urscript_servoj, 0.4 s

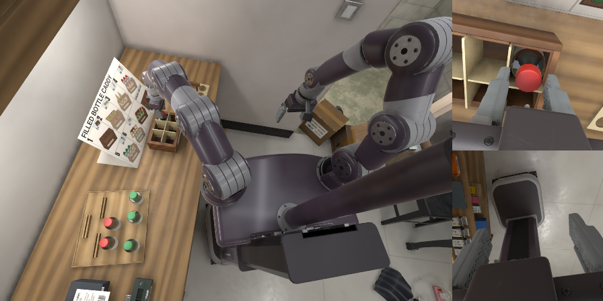R joints -13 7 19 128 0 26 13, 327 -126 333, 0 0 -100, 0 -100 0, 94. L joints 25 68 18 53 -1 40 52, 526 405 127, 0 1 -100, 97 -24 0, 42. Torso joints 878. Base. Camera -103 275 1019, 40 -16 -90, -13 -98 12
servoj([-0.2300, 0.1273, 0.3351, 2.2273, -0.0024, 0.4528, 0.2321]) # right
rq_move(0) # right
servoj([0.4303, 1.1893, 0.3209, 0.9284, -0.0129, 0.6959, 0.9090]) # left
rq_move(141) # left
set_torso([0.878])
set_base([0.000, 0.000, 0.0000])

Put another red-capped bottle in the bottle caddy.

servoj([0.5439, 0.9345, 0.4595, 1.1890, -0.0136, 0.5524, 0.7971]) # left
rq_move(133) # left
set_base([0.000, 0.000, 0.0001])
